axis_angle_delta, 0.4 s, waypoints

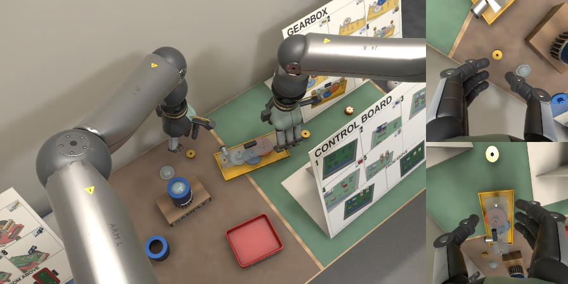R 582 -76 95, 0 0 -100, -99 -12 0, 61, tips 0 -40 145, 23 38 147, 0 38 147, -23 39 147. L 631 176 96, 0 0 -100, -81 59 0, 27, tips 0 23 145, 23 -21 146, 0 -21 146, -23 -22 146. Base. Camera 157 172 961, 45 -7 -89, -25 -97 -5

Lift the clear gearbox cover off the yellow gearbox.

right position: 0.1 0.0 -3.3; rotation: -0.03 1.00 -0.02 2.3; gripper: 6.2; thumb: 0.0 0.0 0.0; index: 0.0 0.0 0.0; middle: 0.0 0.0 0.0
left position: 0.0 0.0 0.0; gripper: 2.7; thumb: 0.0 0.0 0.0; index: 0.0 0.0 0.0; middle: 0.0 0.0 0.0; ring: 0.0 -0.1 0.0
base: 0.0 0.0 0.0
